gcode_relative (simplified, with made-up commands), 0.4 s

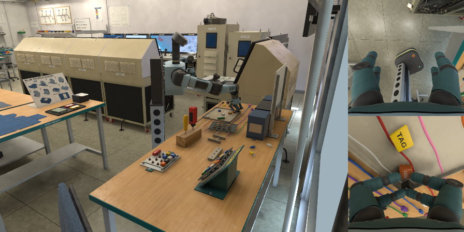R 574 23 13, 19 9 -98, -43 90 0, 14, tips 19 -16 109, 19 15 109, -19 7 109, -19 -7 109. L 202 471 196, 0 0 -100, 86 -50 0, 112, tips 19 66 131, 19 -66 131, -19 -66 131, -19 66 131. Base. Camera 32 -1931 703, 0 94 -35, 100 0 -1

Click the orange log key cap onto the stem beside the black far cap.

T1 G91 G1 X-2.6 Y-8.2 Z22.0 A-0.1 B0.1 C-1.2 S0.0
T1 M100 (thumb) 0.0 2.4 -0.8
T1 M100 (index) 0.0 -2.0 -0.3
T1 M100 (middle) 0.0 -2.1 -0.9
T1 M100 (ring) 0.0 2.6 -1.0
